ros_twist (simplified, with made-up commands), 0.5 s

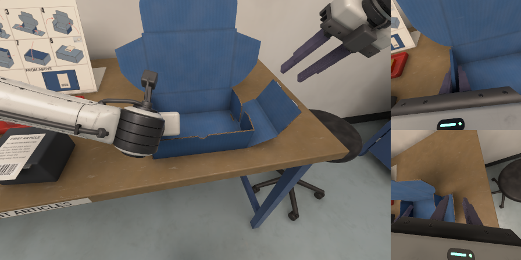R 546 -306 148, 43 29 -85, -19 -89 -40, 44. L 535 73 27, 78 8 -62, 3 -100 -9, 14. Base. Head -6 46. Camera 150 -9 372, 69 -7 -72, -10 -99 0

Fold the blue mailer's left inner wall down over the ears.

right_twist: {linear: {x: 0.020, y: -0.037, z: 0.008}, angular: {x: 0.00, y: -0.18, z: 0.33}}
right_gripper: {position: 0.047}
left_twist: {linear: {x: 0.001, y: 0.000, z: 0.002}, angular: {x: 0.00, y: 0.00, z: 0.00}}
left_gripper: {position: 0.013}
cmd_vel: {linear: {x: 0.000, y: 0.000}, angular: {z: 0.000}}
head: {pan: 0.00, tilt: 0.00}
